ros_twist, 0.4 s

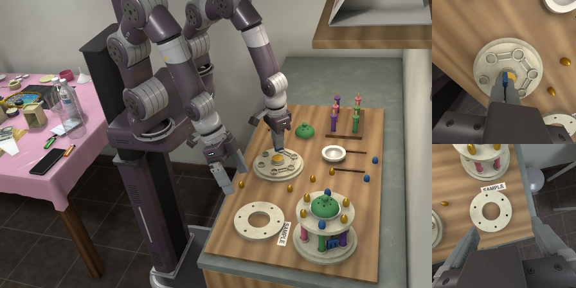R 348 -306 197, 37 -15 -92, -7 -99 13, 94. L 396 -5 98, 0 2 -100, 65 -76 -1, 7. Base. Camera 673 -1109 944, -34 74 -58, 94 31 -14

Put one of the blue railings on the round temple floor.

right_twist: {linear: {x: 0.001, y: -0.001, z: 0.000}, angular: {x: 0.00, y: 0.00, z: 0.00}}
right_gripper: {position: 0.094}
left_twist: {linear: {x: 0.042, y: -0.121, z: -0.048}, angular: {x: -0.02, y: 0.00, z: -0.36}}
left_gripper: {position: 0.000}
cmd_vel: {linear: {x: 0.000, y: 0.000}, angular: {z: 0.000}}
